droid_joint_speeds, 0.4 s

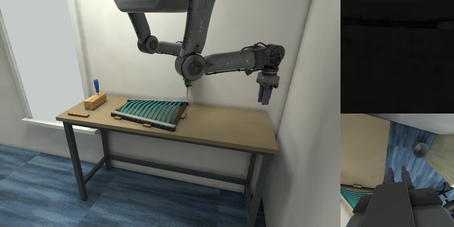R joints -14 -7 27 115 4 -99 6, 301 -392 286, 0 0 -100, -61 -79 0, 23. L joints 16 -1 -1 69 11 -81 11, 532 252 212, 6 2 -100, 35 -94 0, 46. Torso joints 758. Base. Camera -630 -729 641, 64 64 -42, 71 -71 0

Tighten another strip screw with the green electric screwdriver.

[0.00, 0.00, 0.00, 0.00, 0.00, 0.00, 0.00, 0.75, -0.01, 0.01, -0.03, 0.00, 0.02, 0.04, 0.02, 0.61, 0.000, 0.000, 0.000, 0.000]
